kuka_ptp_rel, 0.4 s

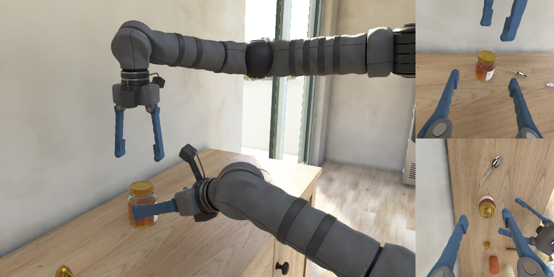R joints 82 39 -72 63 -143 122 98, 659 -351 178, 0 0 -100, -89 46 0, 87. L joints 33 -9 -44 76 -161 49 -29, 609 -261 84, 49 -77 -42, -84 -53 0, 124. Camera 649 480 445, -18 -95 -27, -98 18 0

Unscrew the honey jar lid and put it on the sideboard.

R: PTP_REL {A1 -1.99, A2 -0.39, A3 1.27, A4 0.50, A5 -0.83, A6 -0.91, A7 21.88}
L: PTP_REL {A1 4.41, A2 -4.64, A3 -2.63, A4 -17.70, A5 16.08, A6 -17.88, A7 -5.63}
L: GRIP(117.0)
